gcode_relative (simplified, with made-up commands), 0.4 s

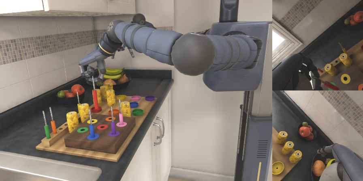R 544 -284 246, 0 0 -100, 100 0 0, 96, tips 15 -12 123, 23 106 124, 6 106 125, -10 40 66, -21 39 60. L 589 211 227, 11 -1 -99, -97 23 -11, 0, tips 17 -36 106, 19 -53 108, 6 -44 65, -10 -41 58, -22 -41 53. Base. Camera 353 971 437, 9 -95 -31, -100 -8 -6

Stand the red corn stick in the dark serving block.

T2 G91 G1 X-14.5 Y7.5 Z1.8
